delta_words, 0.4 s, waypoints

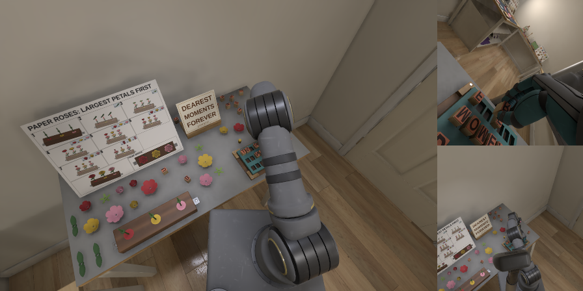R 211 660 399, -5 98 -20, 50 -15 -85, 15, tips 13 25 104, 20 52 106, 6 53 105. Base. Head 1 57. Camera 737, 0 84 54, 100 0 0

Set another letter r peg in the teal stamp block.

R down 12 near 2 tipnear 1 cw 3 tipright 2 close 15t502513496i498493498m499495498 B500500500
